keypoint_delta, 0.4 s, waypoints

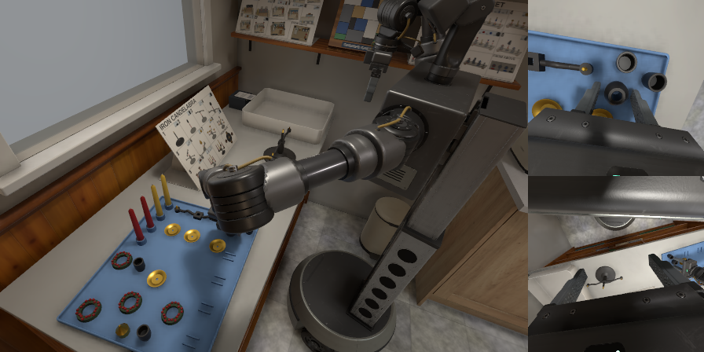R 353 304 803, 0 100 0, -38 0 -92, 110. L -57 734 582, 9 97 24, 93 0 -36, 54. Base. Camera 766, 5 64 77, 100 -8 0

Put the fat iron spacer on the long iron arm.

R500500500 L500502500500500500500500500 B500500500
